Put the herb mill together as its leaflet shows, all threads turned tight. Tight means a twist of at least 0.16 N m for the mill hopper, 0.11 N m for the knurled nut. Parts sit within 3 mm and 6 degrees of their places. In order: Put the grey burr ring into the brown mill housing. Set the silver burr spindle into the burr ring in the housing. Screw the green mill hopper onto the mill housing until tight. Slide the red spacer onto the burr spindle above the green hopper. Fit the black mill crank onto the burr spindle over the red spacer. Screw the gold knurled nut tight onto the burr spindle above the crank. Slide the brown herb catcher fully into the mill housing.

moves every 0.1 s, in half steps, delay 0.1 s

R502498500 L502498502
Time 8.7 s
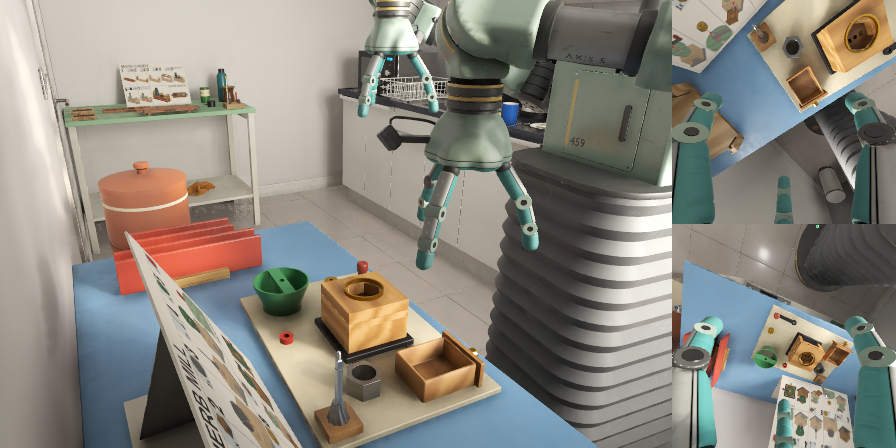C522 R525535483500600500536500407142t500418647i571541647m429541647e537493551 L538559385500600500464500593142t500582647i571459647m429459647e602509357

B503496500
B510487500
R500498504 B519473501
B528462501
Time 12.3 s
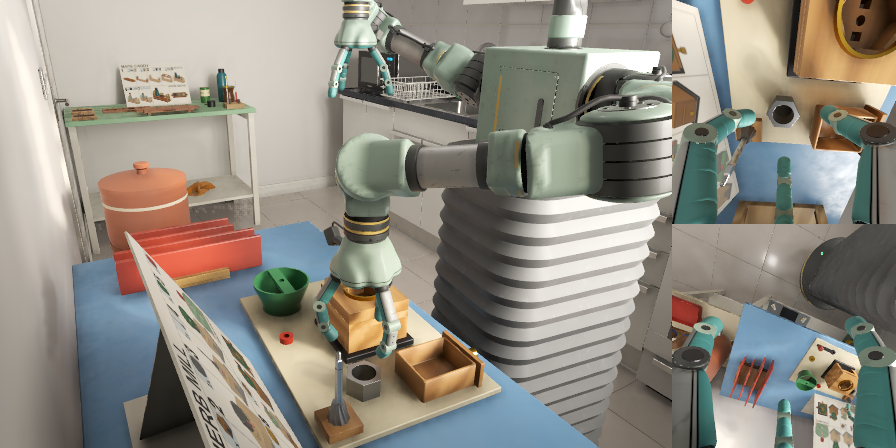C522 R512535545500600500536500407142t500418647i571541647m429541647e524500608 L511603396500600500552500585077t500553647i538478647m462478647e576530371

Lt500490500
Lt500495499i489506498m511506498
Lt500497500i499500500m501500500
Lt500498500
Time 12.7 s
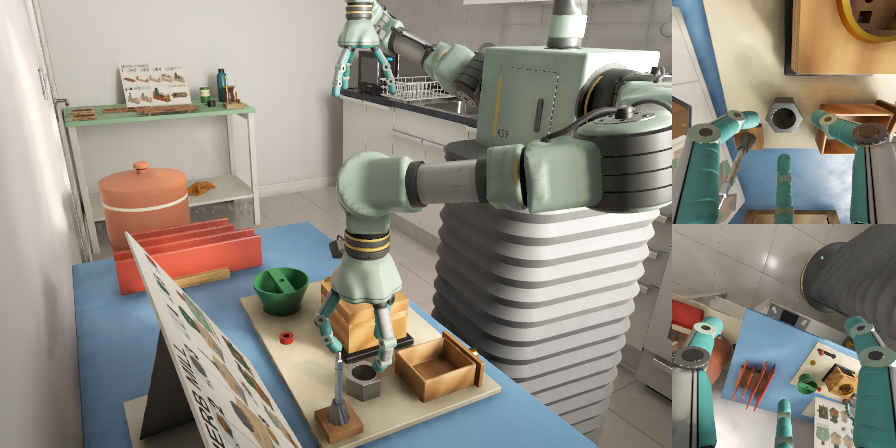C522 R513535548500600500536500407142t500418647i571541647m429541647e528502612 L511607395500600500557500582062t500543647i532482646m468482646e576533371

hold
Lm498499500
hold
R504496500 L504494500
hold
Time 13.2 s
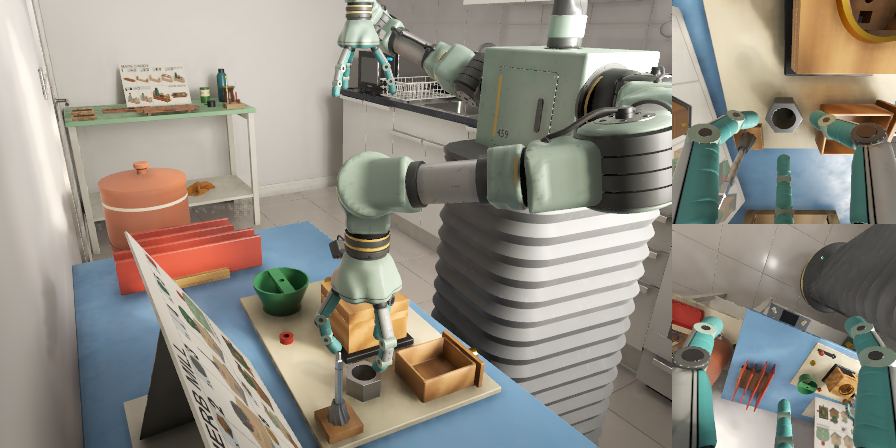C522 R513535548500600500536500407142t500418647i571541647m429541647e528502612 L511607395500600500557500582066t500541647i535479647m465480647e576533371

R506496501
hold
R504496500
hold
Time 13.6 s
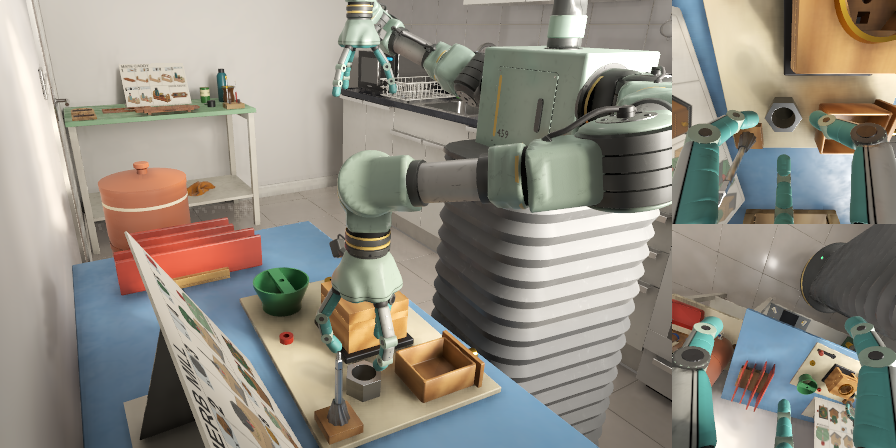C522 R514535548500600500536500407142t500418647i571541647m429541647e528502612 L511607396500600500557500582066t500541647i535479647m465480647e576532371

hold
L502512500500502500500
L502526500
L502544498
L502550498
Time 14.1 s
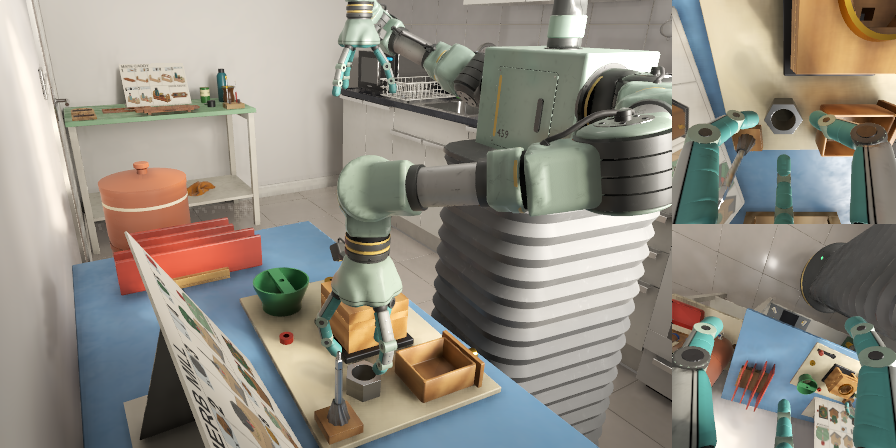C522 R514535549500600500536500407142t500418647i571541647m429541647e528502612 L511609395500600500557500582066t500541647i535479647m465480647e576533371

L502550498
L502542500
L504528500
hold
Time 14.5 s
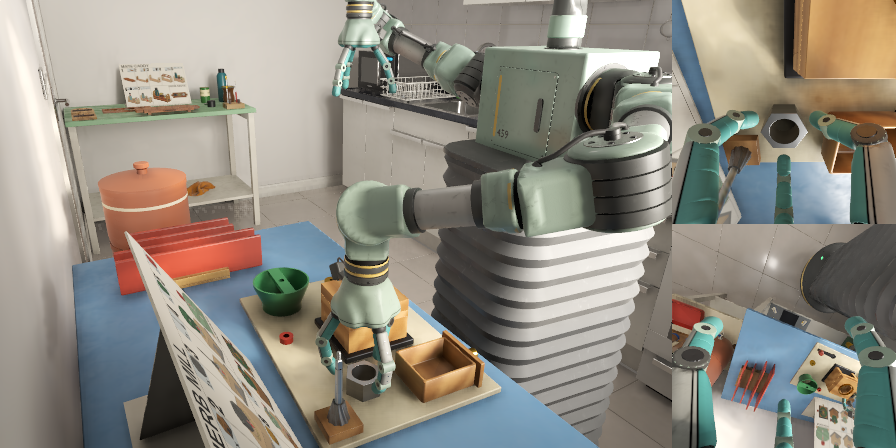C522 R514535548500600500536500407142t500418647i571541647m429541647e528502612 L511617395500600500557500582066t500541647i535479647m465480647e575538372

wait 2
L502498500
hold
Lt500491500i492505500m507504500
Lt500488500i489506500m510506500
